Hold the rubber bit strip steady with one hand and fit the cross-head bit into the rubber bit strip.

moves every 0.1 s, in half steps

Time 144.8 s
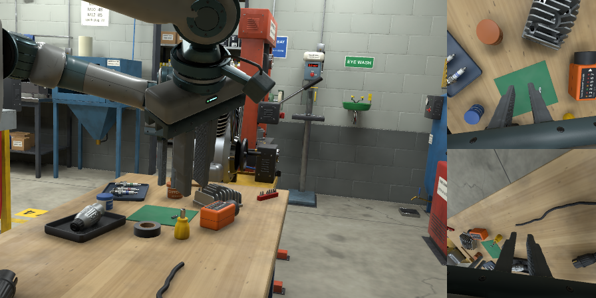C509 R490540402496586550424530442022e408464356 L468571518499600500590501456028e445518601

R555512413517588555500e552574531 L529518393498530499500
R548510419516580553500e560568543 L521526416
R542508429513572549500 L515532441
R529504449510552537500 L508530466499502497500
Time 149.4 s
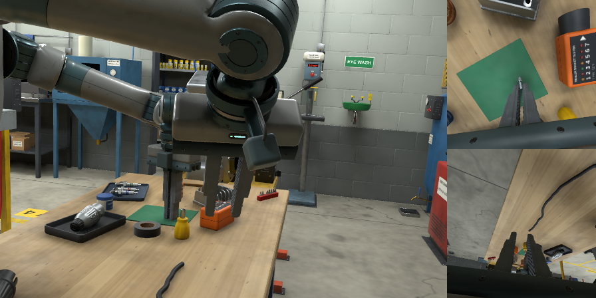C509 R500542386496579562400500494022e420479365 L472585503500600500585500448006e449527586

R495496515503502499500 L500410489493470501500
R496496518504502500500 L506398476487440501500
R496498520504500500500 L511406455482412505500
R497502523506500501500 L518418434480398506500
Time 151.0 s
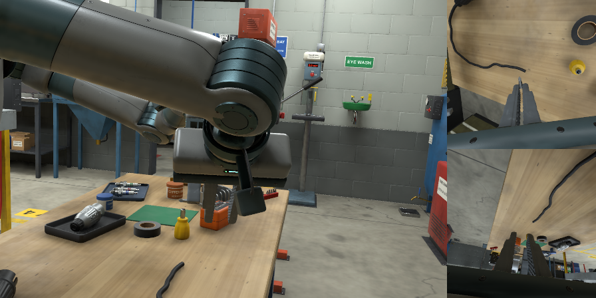C509 R500549400496569572400499495022e419484362 L488560448502590456487544589006e454532550

R496510518 L528496395473400552500
R495510517 L528498395473402556500
R496508514 L529498393473404558500
R497506512 L528498395474406561500
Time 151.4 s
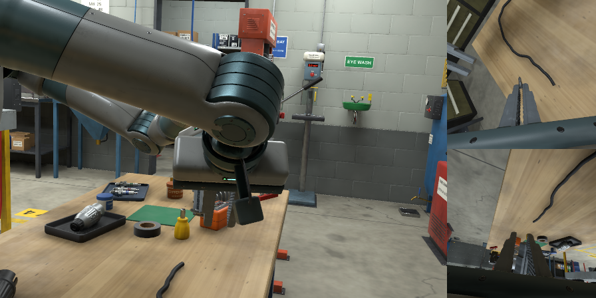C509 R499551402496568573400499495022e419485362 L493559430501583444430541558006e451537536

R497506512 L528498395474408565500e475516411
R497504512 L528498395473412567500e475510411
R495504511 L528498401474418565500
R496502509 L524498415477430558500
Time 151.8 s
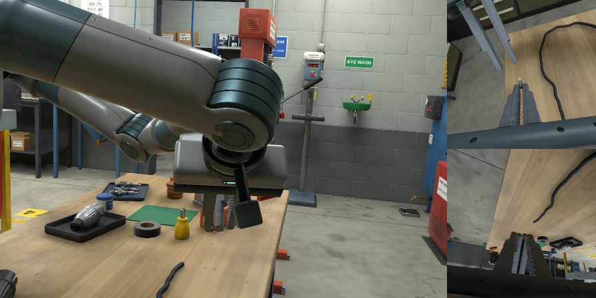C509 R499552403496568573400499495022e419486362 L498560413502575433402513512006e447539522

L517498442484452541500
hold
hold
hold
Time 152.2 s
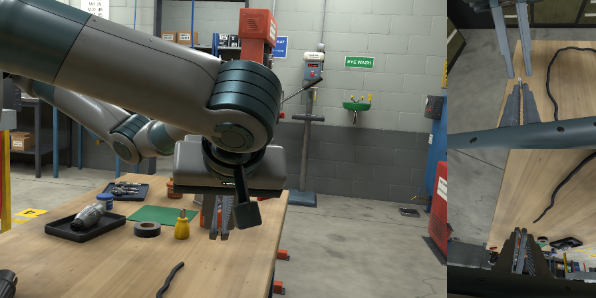C509 R499553404496568573400499495022e419486362 L500560407502571430400499496006e445540515

hold
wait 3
L497496503
L497496503500498500500
hold
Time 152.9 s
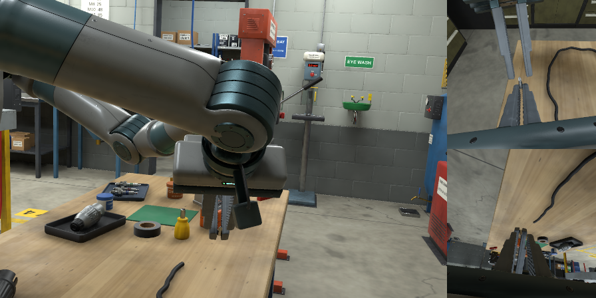C509 R499553404496568573400499495022e419486362 L500560407503571430400500496006e445540515

hold
hold
B500501501
B501505508
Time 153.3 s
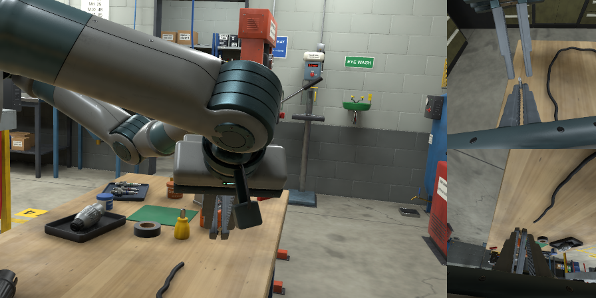C509 R500553404496568573400500495022e419486362 L500560407503571430400500495006e445540515

B503514520
B504525535
B505535548
B506543560
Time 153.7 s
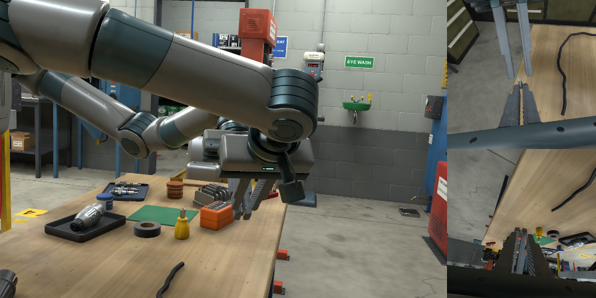C509 R512553436487568572401499483022e434486381 L513560440511572431401500483006e445540536

B506549567
B506551572
B506552573
B506551572
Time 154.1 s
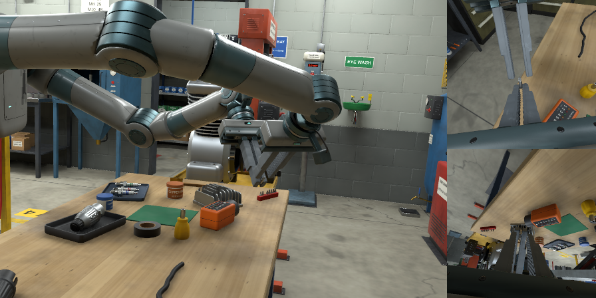C509 R524553491474568568406499465022e460486426 L524560494524571434406499465006e439540581

B506547567
B505541559
B505533548
B504524534
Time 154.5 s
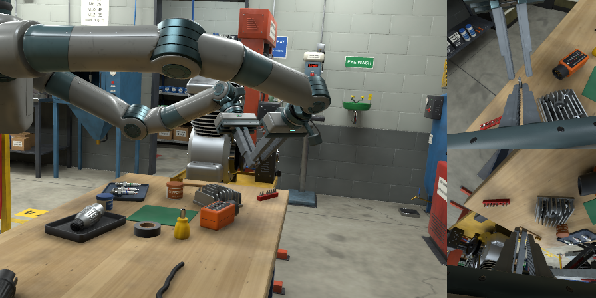C509 R526552547461569562415499448022e474486468 L524559550536571439414499448006e426540616

B502513519
hold
hold
hold
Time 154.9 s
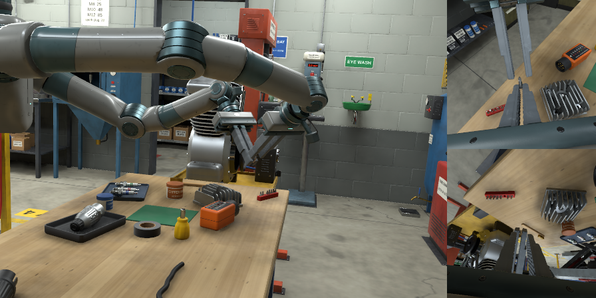C509 R525552552460568561416500446022e476486476 L524559555537571441416500446006e423540622

hold
hold
hold
hold
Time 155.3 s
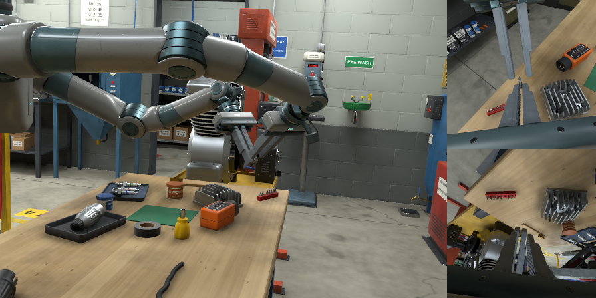C509 R525552553460568561416499446022e476486476 L524560556537571441416499446006e423540623

hold
R495504507498504504494
R492508514497506507492 L497498503
R492510518497508507500
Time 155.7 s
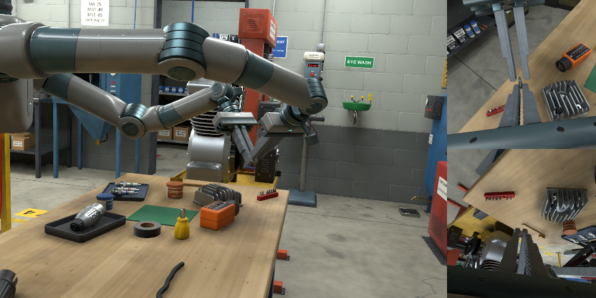C509 R525554553460568561415497448014e476487477 L524560555537571441416500446006e423540622

R493508517497508507500
R493506510
hold
hold
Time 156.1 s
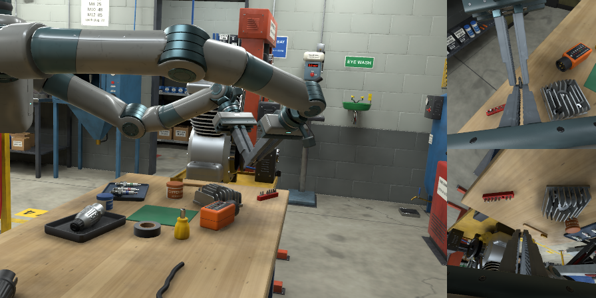C509 R525555555460568562413494450014e476487478 L524560555537571441416499446006e423540623

hold
R496496500500500500486
hold
hold
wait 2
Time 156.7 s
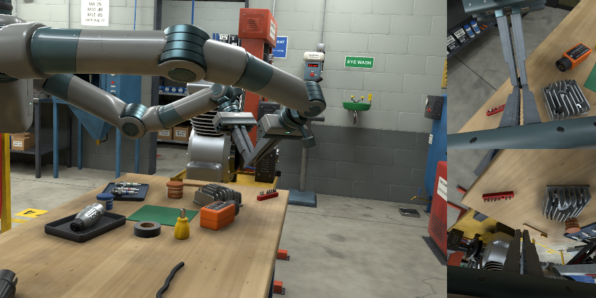C509 R525555555460568562413494450006e476487478 L524560555537571441416499446006e423540622

hold
hold
hold
R497496503
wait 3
R496496500
hold
hold
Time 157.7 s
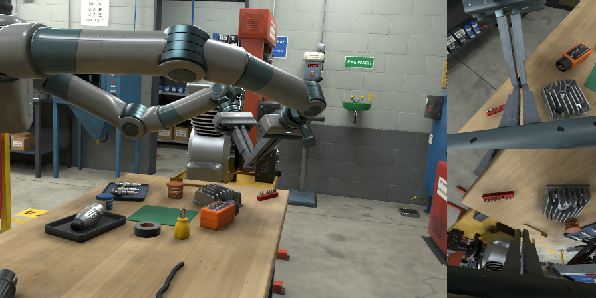C509 R525555555460568562413494450006e476487478 L524559556537571441416499446006e423540623

L497498501500500500526
hold
L497498501
hold
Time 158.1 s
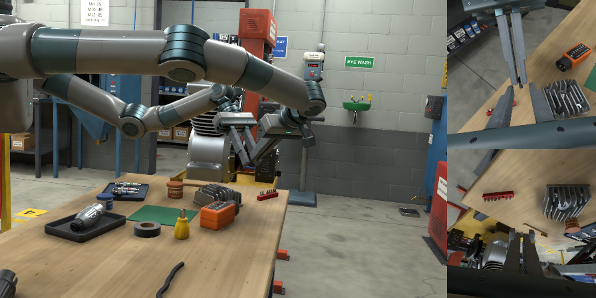C509 R525555555460567562413494450006e476487478 L524560555537571441416499446032e423540622

R502498501498490488500 L497500503498498499513
R511496500499472467500 L496506509497496497500
R518500504500454450500 L500512515495494496521
R522510510498442440500 L508516523494492493500
